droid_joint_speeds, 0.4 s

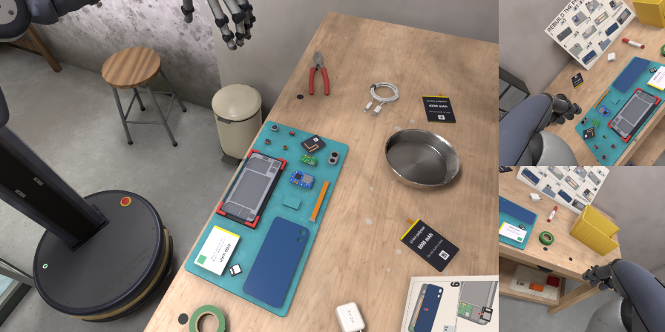R joints 124 18 -84 123 90 -96 105, 366 14 283, 1 0 -100, 100 0 1, 96, tips 15 -12 123, 21 106 124, 4 106 125, -13 107 122, -28 104 102. L joints 28 84 12 112 86 -95 21, 419 450 300, 1 0 -100, -100 0 -1, 96, tips 15 12 123, 21 -106 124, 4 -106 125, -13 -107 122, -28 -104 102. Torso joints 688. Base. Camera 822 149 616, -42 37 -83, 72 69 -6

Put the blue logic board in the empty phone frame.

[0.05, -0.03, 0.04, 0.05, 0.05, -0.03, 0.08, 0.00, 0.000, 0.000, 0.000, 0.000, 0.000, 0.000, 0.000, 0.000, 0.000, 0.000, 0.000, 0.000, 0.000, 0.000, 0.000, -0.06, -0.31, 0.38, 0.06, -0.18, -0.38, -0.01, 0.00, 0.000, 0.000, 0.000, 0.000, 0.000, 0.000, 0.000, 0.000, 0.000, 0.000, 0.000, 0.000, 0.000, 0.000, 0.000, 0.000, 0.203, -0.007, -0.172]
